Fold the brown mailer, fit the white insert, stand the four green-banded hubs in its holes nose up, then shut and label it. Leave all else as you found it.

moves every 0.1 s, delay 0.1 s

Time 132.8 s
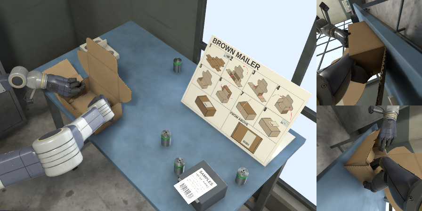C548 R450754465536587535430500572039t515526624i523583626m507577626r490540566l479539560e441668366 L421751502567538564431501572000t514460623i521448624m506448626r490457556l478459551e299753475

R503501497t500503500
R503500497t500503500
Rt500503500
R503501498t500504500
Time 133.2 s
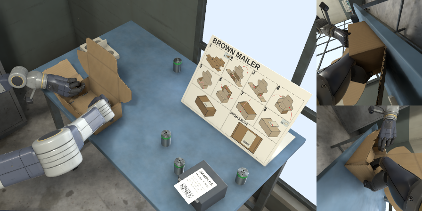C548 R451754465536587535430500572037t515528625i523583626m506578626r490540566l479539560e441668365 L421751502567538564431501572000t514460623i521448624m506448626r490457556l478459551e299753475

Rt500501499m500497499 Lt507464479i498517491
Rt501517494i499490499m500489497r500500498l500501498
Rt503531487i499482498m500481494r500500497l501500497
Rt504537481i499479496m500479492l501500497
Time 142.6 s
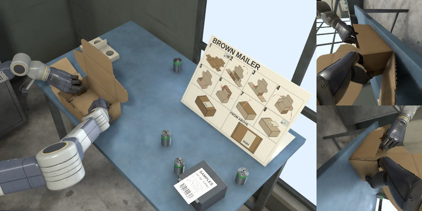C548 R452755465546577545431500572003t517543622i522562623m507562623r490544556l478542551e443673360 L419750502553566553430498572004t514464623i523445625m506445626r490457556l478459551e308742487

L497490498490500510500t501513501m500486499r500501504l500501503
L494484494492500509500r500502507l501502506
L493481493493500507500t501503501i501497500m500496500r500501504
L496488495496500504500r500500503l500500503
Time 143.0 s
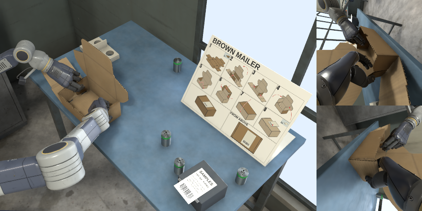C548 R452755465546577545431500572003t517543622i522562623m507562623r490544556l478542551e443673360 L417744499542580543431497572029t515476624i523433625m506431625r490459562l479460556e313735492

L499496499t500499500i501499500r500500502l500500502
Li500499500r500500502
Lr500500502
Lr500500502l500500501
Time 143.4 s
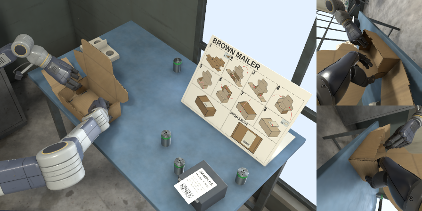C548 R452755465546577545431500572003t517543622i522562623m507562623r490544556l478542551e443673360 L416742498540582541431497572029t515475624i524431625m506431626r490459566l478461559e313734493

hold
L501502501
hold
L501502501
hold
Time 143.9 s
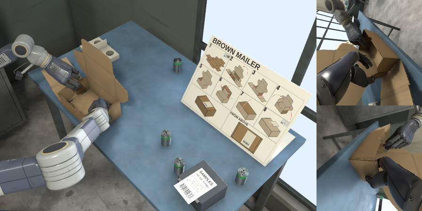C548 R452755465546577545431500572003t517543622i522562623m507562623r490544556l478542551e443673360 L416743499540582541431497572029t515475624i524431625m506431626r490459566l478461560e313734493

hold
hold
L498495498t500509500i500491500m500492500
L493489496500500499500t500517500i500483500m500484500e494497503
L479485495500502495500t500515500e480505499
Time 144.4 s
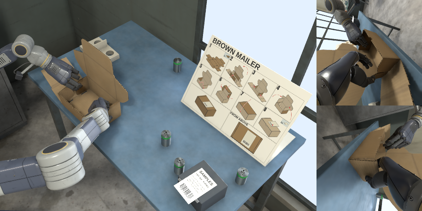C548 R452755465546577545431500572003t517543622i522562623m507562623r490544556l478542551e443673360 L416741498540582541431497572039t515480624i524426626m507426626r490459566l478461560e312733493

L464486494500503491500i500492500e465519490
L451495495500504487500e453534475
L443507496500505486500e448543458
L443519503500506486500
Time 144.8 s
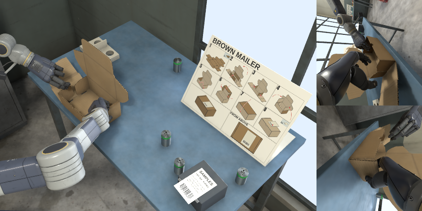C548 R452755465546577545431500572003t517543622i522562623m507562623r490544556l478542551e443673360 L398737495554574539435508576062t515492624i524414626m507415626r490459566l478461560e293747483

L449527512501506486500
L457532525501505486500
L464534535500504488500
L474531541500504489500
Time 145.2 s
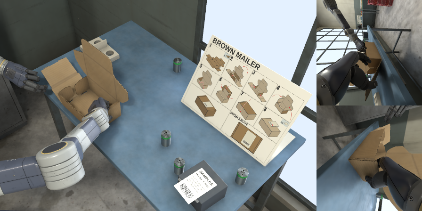C548 R452755465546577545431500572003t517543622i522562623m507562623r490544556l478542551e443673360 L378748503572560535444520580063t515492624i524414626m507415626r490459566l478461560e284759460

L485525542500504490500
L500515534500503494500
L511506525500501497500e501490522
L513502516
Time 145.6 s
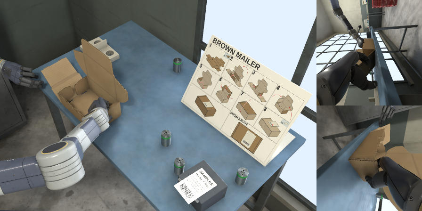C548 R452755465546577545431500572004t517543622i522562623m507562623r490544556l478542551e443673360 L374756518581550531451527583063t515492624i524414626m507415626r490459566l478461560e284756467

L510501509
L508498503497501498500
L507495499494503495500
L511491495491504492500
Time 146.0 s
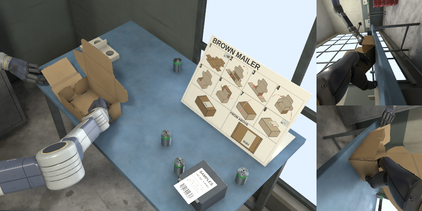C548 R452755465546577545431500572003t517543622i522562623m507562623r490544556l478542551e443673360 L378755521583549528453531583063t515492624i524414626m507415626r490459566l478461560e286755470

L515488493488505489500
L518486491487506487500
L520485490488505488500
L523483490489504492500
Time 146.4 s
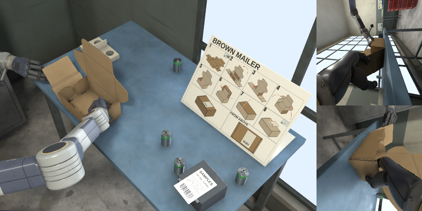C548 R452755465546577545431500572003t516543622i522562623m507562623r490544556l478542551e443673360 L385749517592537514467552579063t515492624i524414626m507415626r490459566l478461560e291755472

L526480491491503497500e509495509
L528478490493501502500e507492512
L528478489494500506500
L523484489496500508500
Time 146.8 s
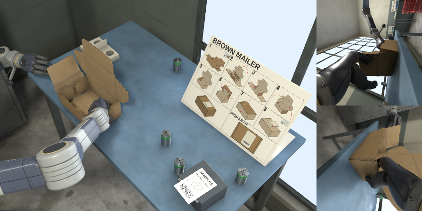C548 R452755465546577545431500572003t516543622i522562623m507562623r490544556l478542551e444673360 L396740512593537506471562572063t515492624i524414626m507415626r490459566l478461560e295752477

L517490490498499507500
L509495495499499504500
L503499498
hold
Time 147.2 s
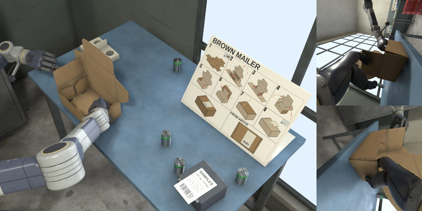C548 R452755465546577545431500572003t516543622i522562623m507562623r490544556l478542551e444673360 L402736509589545505465562570062t515492624i524415626m507415626r490459566l478461560e296750479

hold
L506501496500500502500
L512502491499500504500
L517503487499498507500
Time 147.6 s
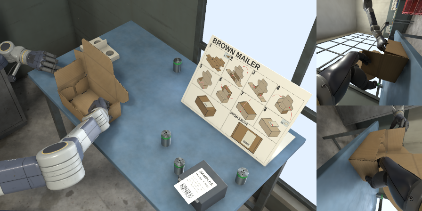C548 R452755465546577545431500572003t516543622i522562623m507562623r490544556l478542551e444673360 L405736507588548505463561570062t515492624i524415626m507415626r490459566l478461560e297750479

L518505486499496511500i500499499
L516506487499496515500i500498499e500489513
L513507490500497517500e500483519
L511508493502498517500i501497500
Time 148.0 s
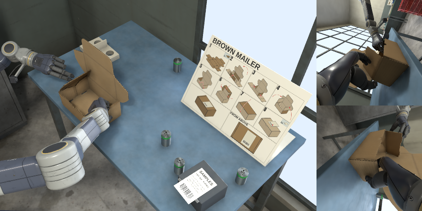C548 R452755465546577545431500572003t516543622i522562623m507562623r490544556l478542551e443673360 L410739502576565508447553567062t515492624i523416625m507415626r490459566l478461560e297746484

L510507494502499517500i501497501
L509507495503499518500
L508506495503500517500
L505505496502500514500
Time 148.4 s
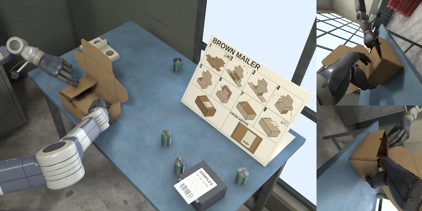C548 R452755465546577544431500572004t516543622i522562623m507562623r490544556l478542551e443673360 L413742499556582512436535568063t515492624i523413625m507415626r490459566l478461560e302736493

L504504498502500510500i501499500
Li501500500
L501501500
Li501501500
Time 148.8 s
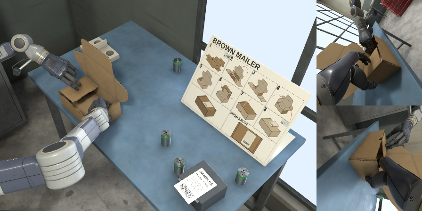C548 R452755465546577544431500572004t516543622i522562623m507562623r490544556l478542551e443673360 L414743499549586513433528569063t515492624i524413625m507415626r490459566l478461560e304732495

L500501500500500501500
hold
Li500502500
L502501500t500495500i500504500m500504500
L505503498502500502500t500494500i500505500m500505500
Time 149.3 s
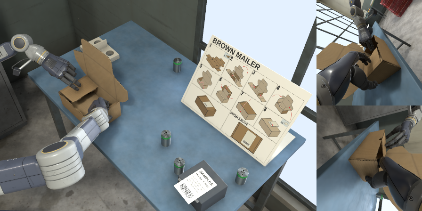C548 R452755465546577544431500572004t516543622i522562623m507562623r490544556l478542551e443673360 L414743499548586513433527569063t515492624i524413625m507415626r490459566l478461560e304732495

L509506496505500504500i500505500m500505500
L511509494506500504500t500495500i500505500m500505500e508492504
L510511495506500504500t500496500i500505500m500506500e507493504
L507512499507500504500t500496500i500505500m500506500e506494503
